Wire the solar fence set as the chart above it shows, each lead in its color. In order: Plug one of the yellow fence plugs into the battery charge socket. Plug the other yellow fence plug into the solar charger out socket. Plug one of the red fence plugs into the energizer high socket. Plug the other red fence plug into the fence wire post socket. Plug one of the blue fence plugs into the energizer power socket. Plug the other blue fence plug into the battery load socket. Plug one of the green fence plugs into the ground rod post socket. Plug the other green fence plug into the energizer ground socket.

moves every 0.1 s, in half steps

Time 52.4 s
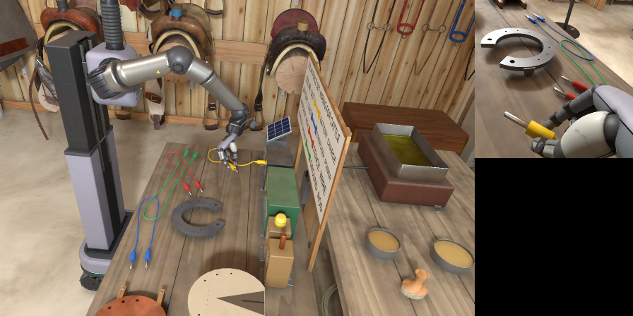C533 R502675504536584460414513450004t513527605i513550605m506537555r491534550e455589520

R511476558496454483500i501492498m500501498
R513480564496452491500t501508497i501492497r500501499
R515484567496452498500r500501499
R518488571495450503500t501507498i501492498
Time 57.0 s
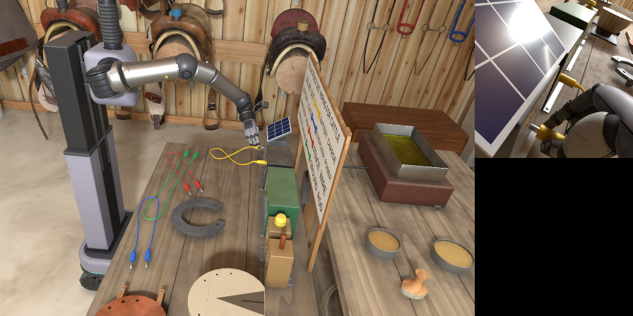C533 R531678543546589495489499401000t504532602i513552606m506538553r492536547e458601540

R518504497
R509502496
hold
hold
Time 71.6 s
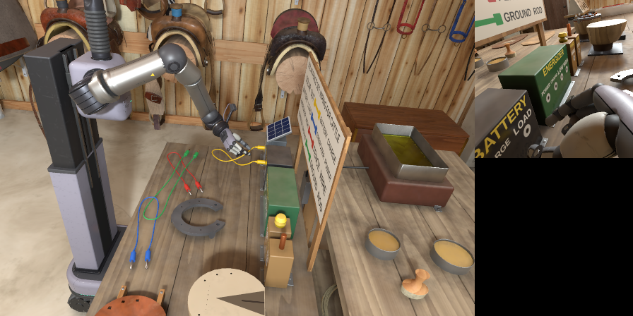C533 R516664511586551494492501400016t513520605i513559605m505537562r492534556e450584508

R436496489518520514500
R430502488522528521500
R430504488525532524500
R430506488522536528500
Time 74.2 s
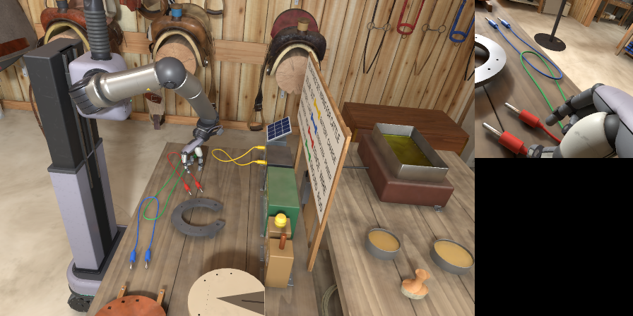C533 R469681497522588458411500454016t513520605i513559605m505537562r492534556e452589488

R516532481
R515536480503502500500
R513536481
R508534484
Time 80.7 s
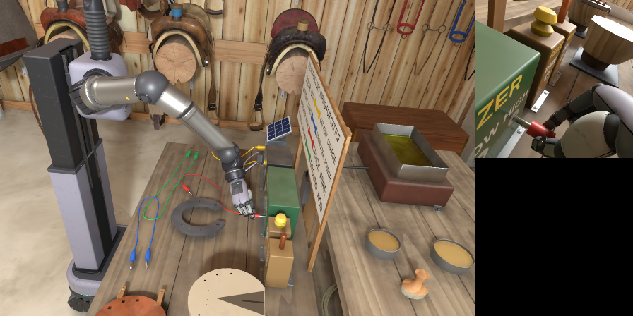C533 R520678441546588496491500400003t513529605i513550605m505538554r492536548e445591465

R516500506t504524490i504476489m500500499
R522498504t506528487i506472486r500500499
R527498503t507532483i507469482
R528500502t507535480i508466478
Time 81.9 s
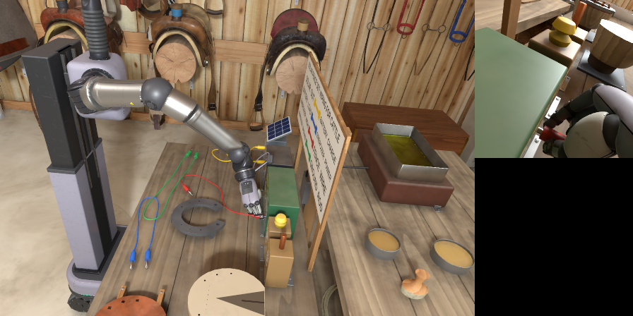C533 R527678441546589495490500401000t502533602i513552605m505538553r492536547e448597467

R506502498
R503502498
hold
hold
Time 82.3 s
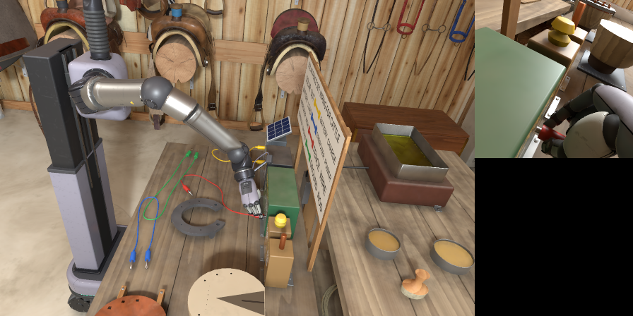C533 R527678441546588496490500400000t504533602i513552605m505538553r492536547e448596467

hold
R503500500t511531483i507466481
R498498501t504511496i502487496
Rt500499500i500501500
R498500501499498496500t500498500i500502500
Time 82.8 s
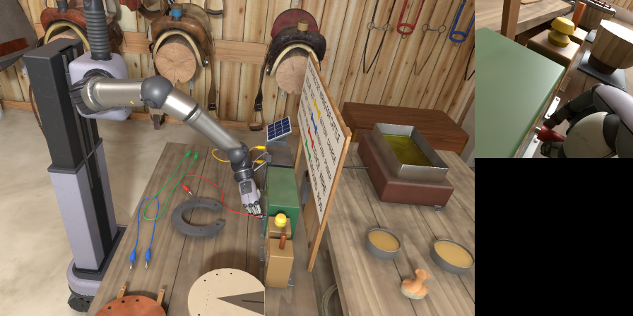C533 R526678441547588496491500400003t503530603i513554606m505538553r492536547e447595467

R493502500497498478500t501498500i500503500
R486504500496498459500t501497500i500504500
R479504498495498445500t505492501i499505500m500499504r500499504
R477506499496496439500t508492501i500501500m500499506r500498505
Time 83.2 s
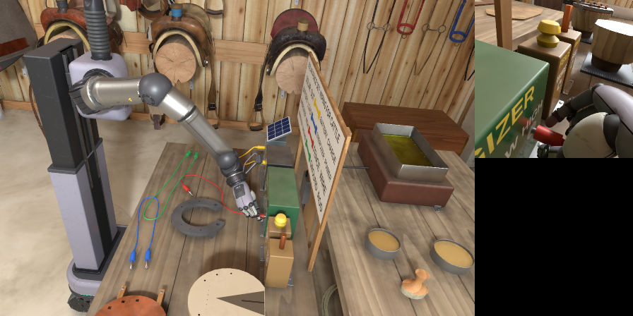C533 R525678441566575494492500400011t506524603i513558606m505537555r492535549e446593466

R477508499495496437500t508495501i500499500m500499506r500498506
R480506502496496439500t505499501m500500502r500499505
R486504505499496457500m500500502
Rm500500502r500500502
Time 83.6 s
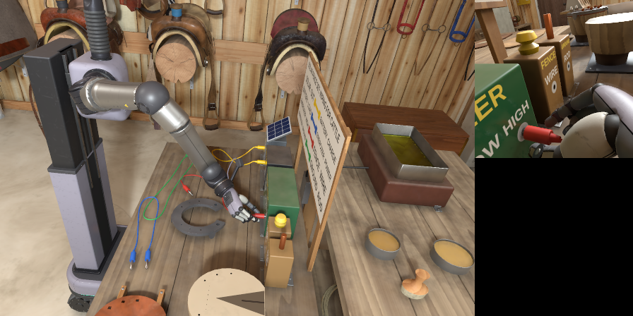C533 R522679440586551495494500400013t512522604i513557606m505536559r492534554e445597461

R497498502500500493500
Rm500500502r500500501
hold
Ri500499500m500501502
Rt500505500i500494500
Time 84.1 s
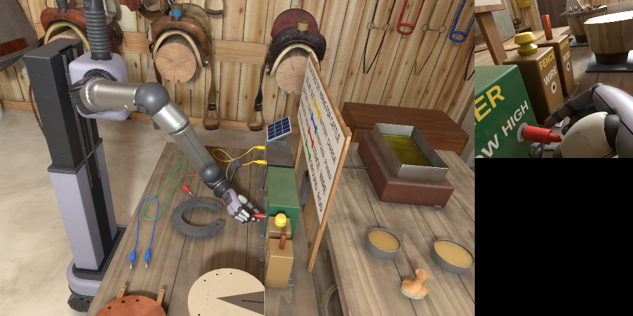C533 R522679440586550495494500400012t512522604i513556606m506536562r492534555e445598461

hold
R500496503t500505500i500494500
Rt501500500i500494500
Rt500499500i501494500
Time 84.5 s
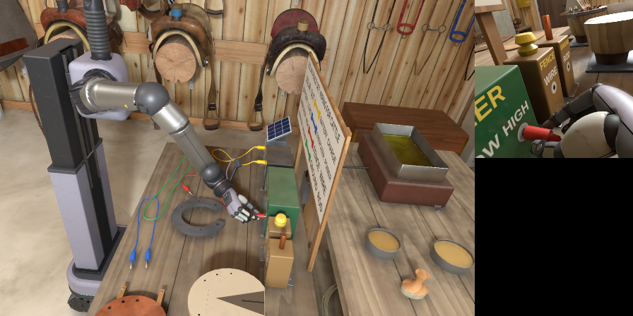C533 R522679441586550495494500400006t512525605i513550606m505537563r492534555e445598461

R501498502t501505499i501495498
Rt501512497i502489496m500500498r500500498
Rt502518495i503485494m500500497
Rr500500497
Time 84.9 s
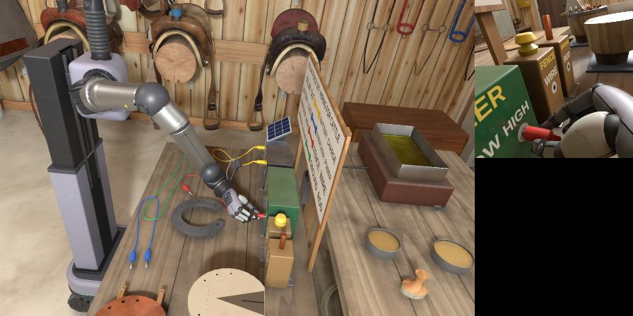C533 R522679441586550495494500400004t512526605i514548606m506537560r492534554e445598461

Ri502485494m500500497
Rr500500498
Rm500500497r500500498
hold
Rt502516495m500500497r500500498
hold
Rm500500498r500500498
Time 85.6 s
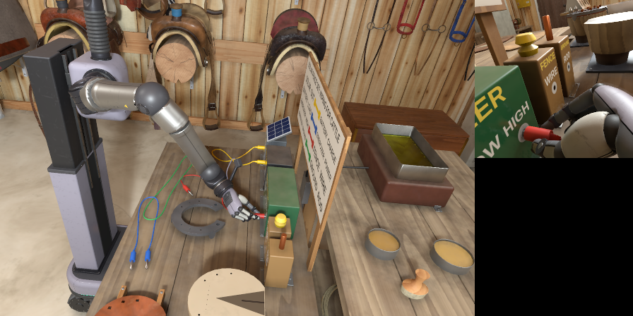C533 R522679441586550495494500400004t512527605i513548606m506537555r492534549e445598461

Rm500500498r500501498
hold
Rt504528488i506473486
R505500504t506541476i509462473r500501500
R508500504t507544471i510459468r500501499
R513500505t508544471
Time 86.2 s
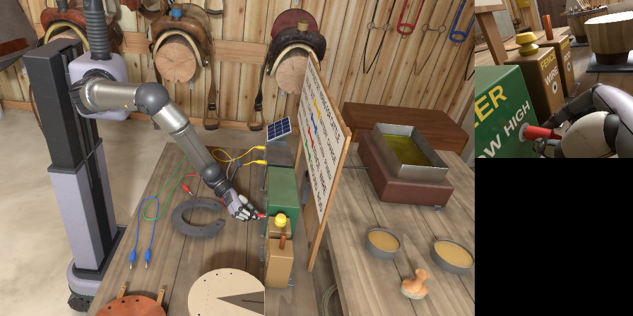C533 R523679441586550495494500400002t511529604i513549606m506537554r492536548e445598461

R520500503i511459467
R524500503t509542472i511458466m500501499
R530500501t509541473i511457466
R533500501
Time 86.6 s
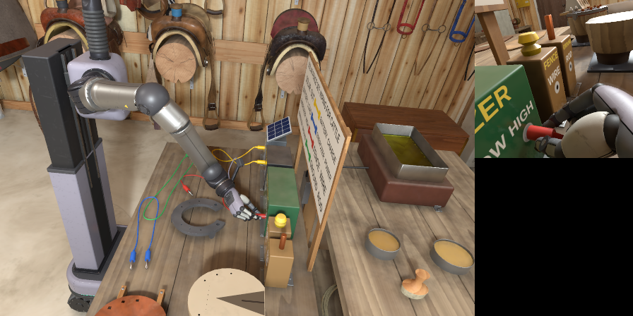C533 R524679441586550494493500400002t510530604i513550605m506538553r492536547e446599462

R532500500
Rt509541472i511458468
R522500499
R513500498
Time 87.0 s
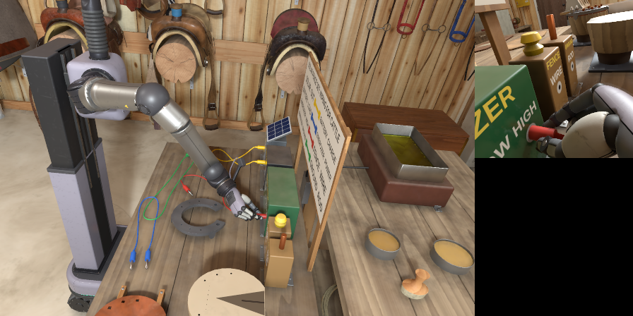C533 R525679441586551494493500400001t509531603i513550605m506538553r492536547e446599463

R510500497
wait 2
Rt510540474i510458470
Rt509536478i509461474m500499501
Rt505518492i504478490m500500502r500499504
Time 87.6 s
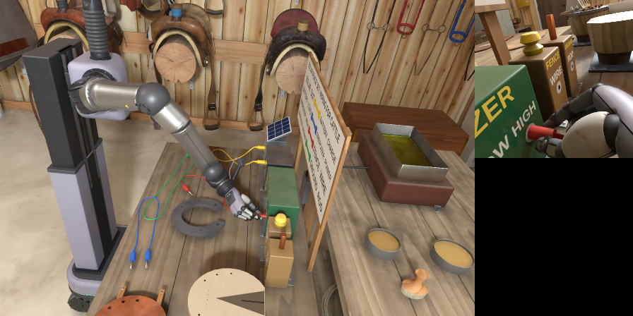C533 R524679441586550494493500400001t510530603i513550605m506538553r492536547e446599462

R513500498t503496500i500501499m500497506
Rt503490501i499509500m500499505r500497506
Rt504490501i499511500r500499506
Rt503491501i499510500m500500502r500500505
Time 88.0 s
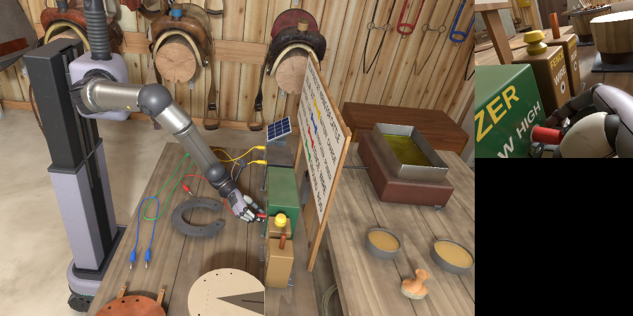C533 R526679440586550495494500400015t513520604i513558605m506537558r492533553e446599462

Rt501497500i500503500r500501505
Rt499500500m499500503
Rm499501503
Rt499501500i500499500m500500502r499500502
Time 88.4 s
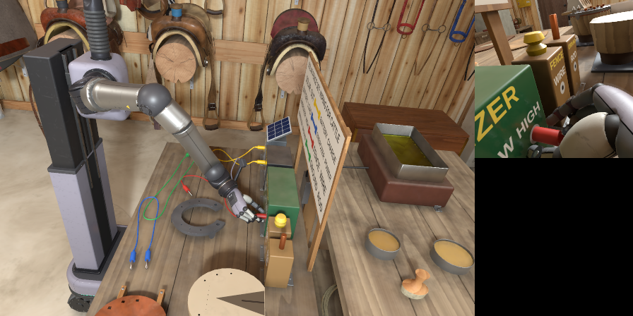C533 R526679441586550495494500400017t513519604i513560605m505536561r492534556e446599462

R496490501m500500502
R490476503m500500502
R471454511
R447436525501502502500r500500499
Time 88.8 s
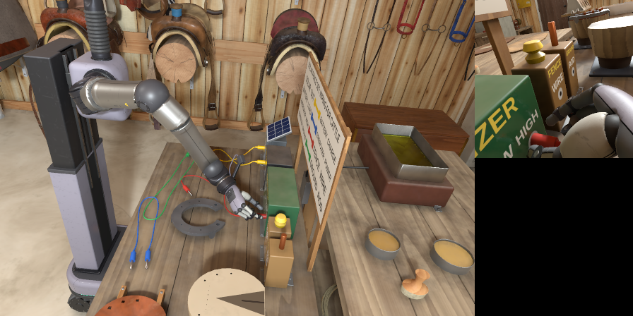C533 R523674441586550495494500400016t513519604i513560605m505536563r491534558e444596461

R425434543506506505500
R414448556513512511500r501500498
R414470566516518516500
R416488569518522519500
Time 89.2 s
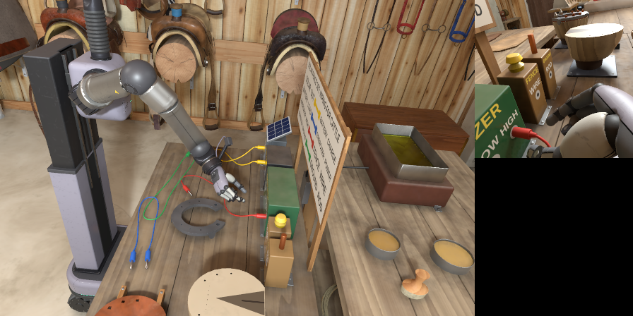C533 R509666450583556492486507401016t513519604i513560605m505536563r492534556e437583460

R419496569518524522500
R423500567516526526500
R425500568514528527500
R427502566512528528500
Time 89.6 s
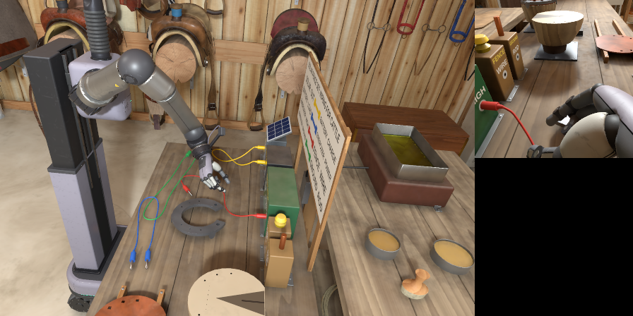C533 R496667461572568486470513405016t513519604i513560605m505536563r492534556e436577463

R430502567511530529500
R429502565509530530500
R430502564506532530500
R429504565505532528500
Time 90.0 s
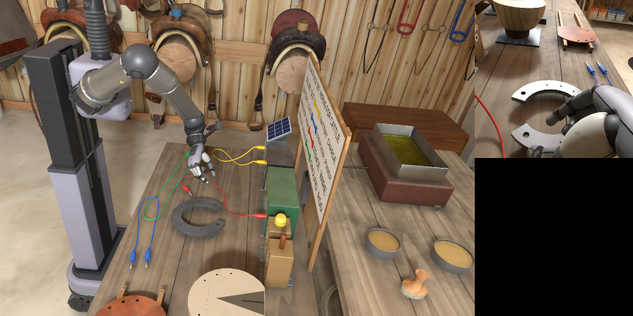C533 R483667471556580478452510413016t512519604i513560605m505536563r492534556e437575468

R430506567504532527500
R430506567505534524500
R430508567503534522500
R429514565504536519500
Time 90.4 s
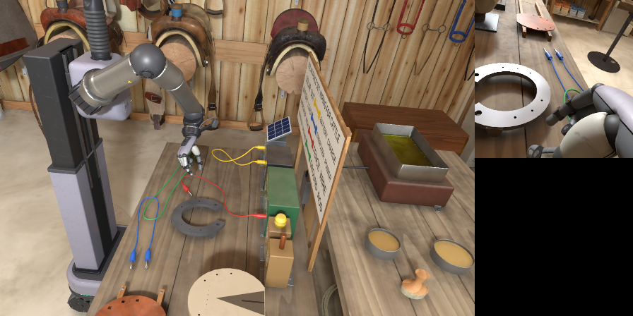C533 R470669482540587471434504425016t512519604i513560605m505536563r492534556e441576473

R431524561503536515500
R436534555504534512500
R451544542501528509500
R472546522502518506500
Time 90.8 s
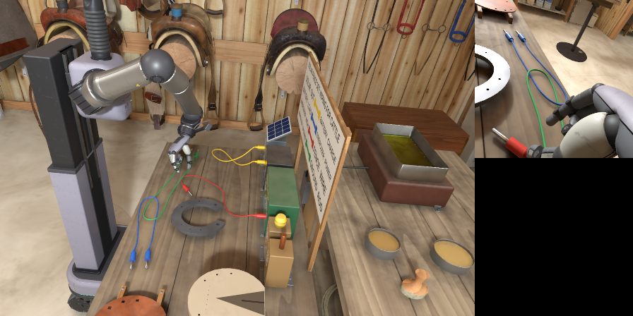C533 R460675491527590465421500439016t512519604i513560605m505536563r492534556e446581478

R489538508
R496522501
hold
hold
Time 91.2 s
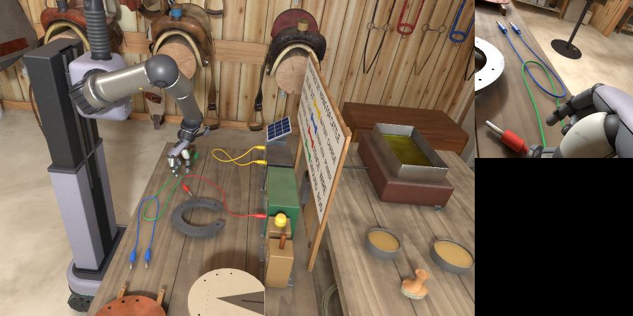C533 R459679491526590465420500440016t513519604i513560605m505536563r492534556e448584480

hold
R503508498
R505518494499502498500
R509528489
R512534486497504500500
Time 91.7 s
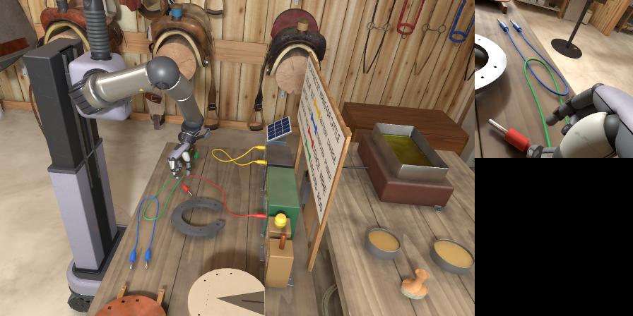C533 R460682490526590465419500441016t513519604i513560605m505536563r492534556e449586480

R513536484497506500500
R511538485496506498500
R508534487
R506528491
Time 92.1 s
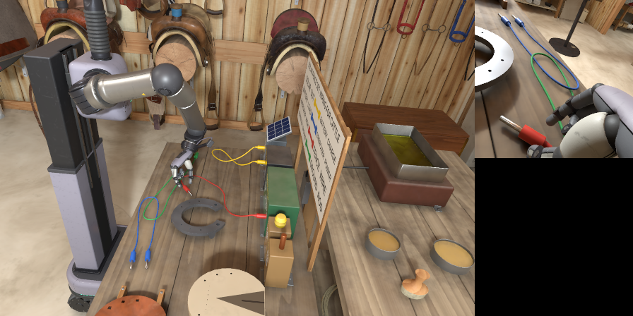C533 R462688487525589462417500443016t513519604i513560605m505536563r492534556e451591480

R504520495
R502514499
hold
hold
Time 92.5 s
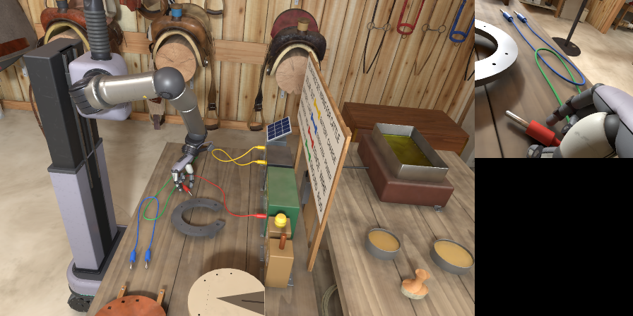C533 R463691486526589462417500443016t513519604i513560605m505536563r492534556e452594481

hold
R498500501500502500500t500504500i500496500
R500500503
R500500503500504500500t499505500i500495500
Rt499505500i500495500
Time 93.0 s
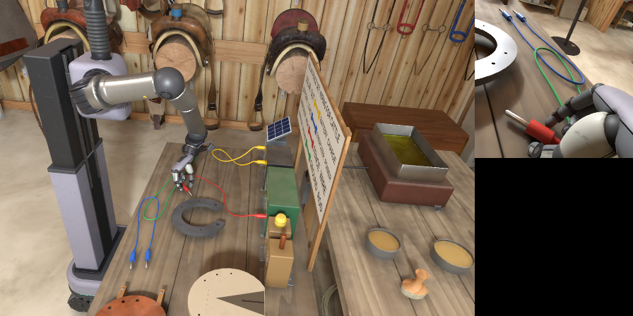C533 R463691486525589462417500444012t514522605i513556605m505536563r492534556e452594481

Ri500495500
Rt499505500i500495500
Rt499505500i501495500
Rt499506500i501495500
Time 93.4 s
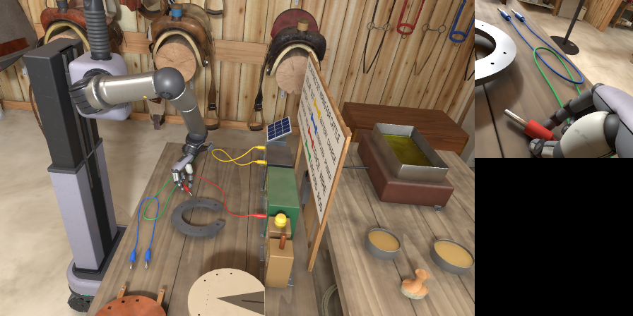C533 R463691486525589462417500445006t514525605i513551606m505536563r492534556e452594481

Rt499502499i500498499
R499498498t500508497i501493497m500500499r500500499
R500484497t500514495i502488495m500500497r500500497
R504462492500498500500t500515495i502487495
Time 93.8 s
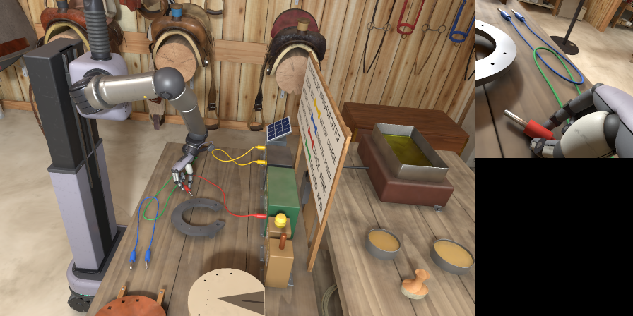C533 R463691486525589462417500445004t514527604i513550605m505536562r492534554e452593480

R514438475500496497500t500509498i501492498m500500497
R526424454500490493500t500507498i501493498m500500497r500500498
R535428436496482488500r500500498
R543442426496472483500t501507498m500500497r500500498
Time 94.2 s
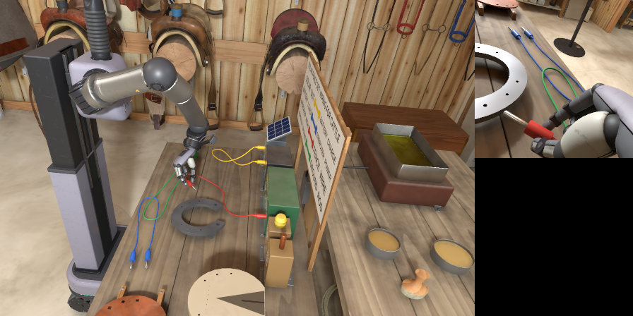C533 R467680480530588463420503441004t513527605i513550605m505537558r492534552e446584475

R548458419493466483500t501509497i501491497r500500498
R552468414492464486500t501507498i501493498m500500497r500500498
R554476410491462491500r500501498
R557480408490462497500t501509497i501491497
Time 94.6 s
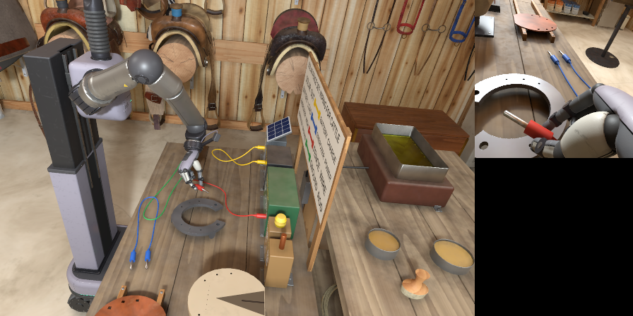C533 R476673465544584468434507425004t513527604i513550605m505537555r492534549e439578468

R558486405490462500500t501510497i502490496m500501498
R559490404491464501500t501512497i502488496r499501499
R559494404490464503500t501513496i502487495
R559496404491464504500t502515495i502486495r500501499
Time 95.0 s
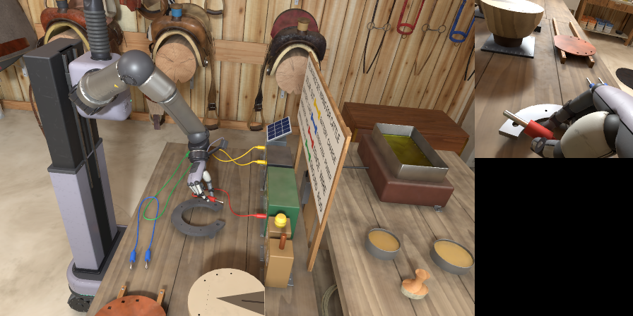C533 R487672449550583474452502412004t513527604i513550605m505538553r491535548e435578462

R559500404491462504500t502516494i503485494r500501499
R559502404493462505500t502515495
R559506407496462508500
R561508410501464512500
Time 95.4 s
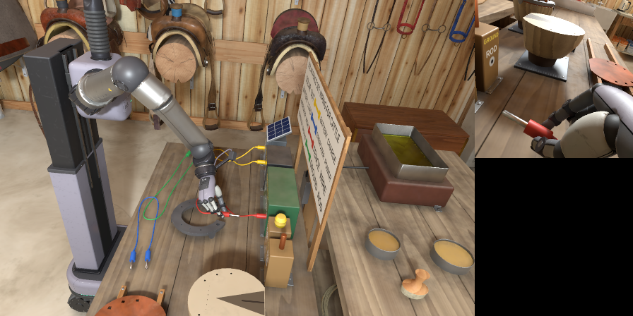C533 R498672432552583483473497404003t514528604i515550605m505538553r491536547e433581457

R563514419505464514500
R564520431508468514500
R556526451507476510500
R546526472
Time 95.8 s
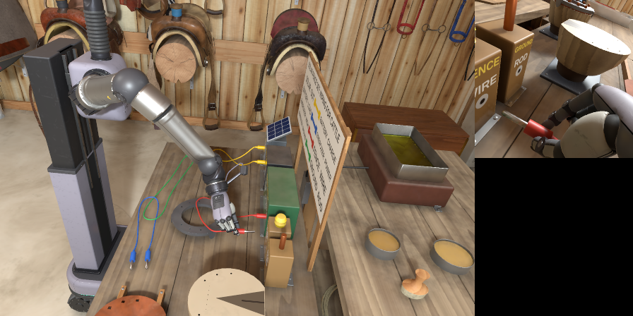C533 R508676420547588495492499400003t514528604i515550605m505538553r491536547e434588453

R527518490
R513508498t502513496i501487495
Rt502508498i500492497m500500499
Rt502506499i500493498
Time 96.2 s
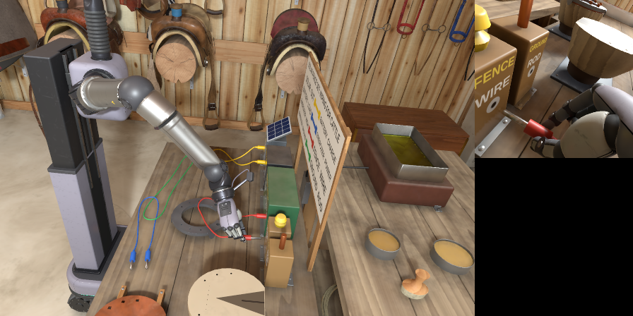C533 R512679418547588497494500400004t514527604i514550605m505538553r491536547e437591454

Rt501507498m500500501
Rr500500501
hold
R498496504
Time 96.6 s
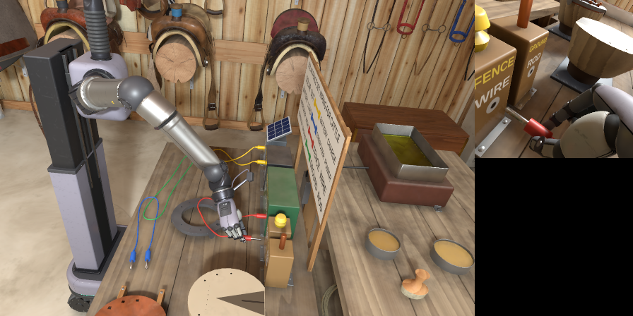C533 R512679418547588497494500400004t515527605i513550606m505538554r491536548e437591454

hold
hold
R500496503
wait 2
R501500502500490500500
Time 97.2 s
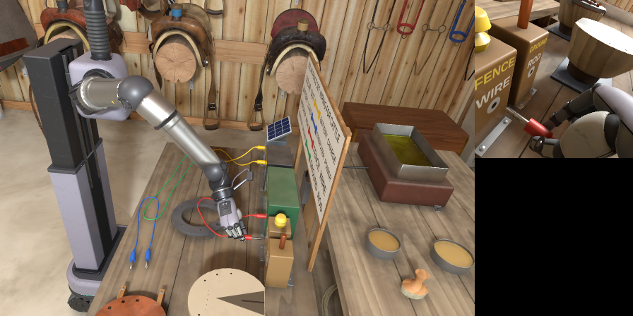C533 R512678418547588497494500400004t515527605i513550606m505538554r491536548e437591454

R503502500500484500500
R502502499500484500500
R503500500
hold
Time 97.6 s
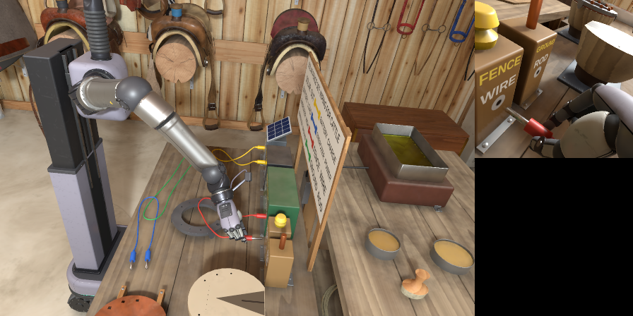C533 R513679418547588501502500400004t515527605i513550606m505538554r491536548e436591453

hold
hold
hold
R504496502500502500500
R508496501
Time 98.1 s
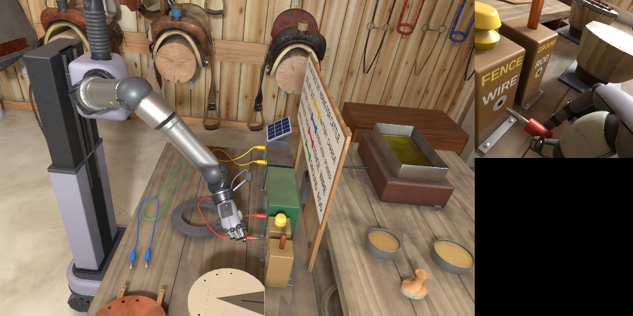C533 R513679418547588500501500400004t515527605i513550606m505538554r491536548e436592453

R511496502500502500500
R511498502
R513496501t499506498r500499500
R516496501
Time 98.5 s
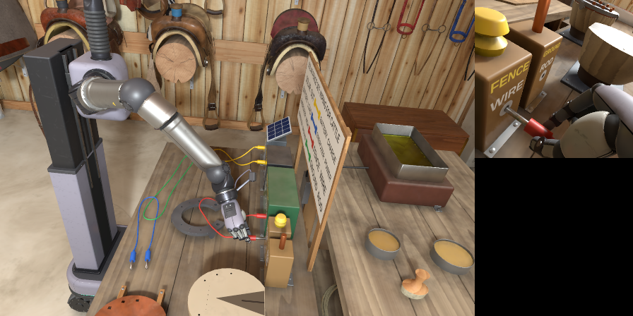C533 R515679418547588500501500400004t515527604i513550606m505538554r491536548e438593454

R516494501499500496500
R513494501499500488500
R503498500498502470500
R494502499496502449500e471518462
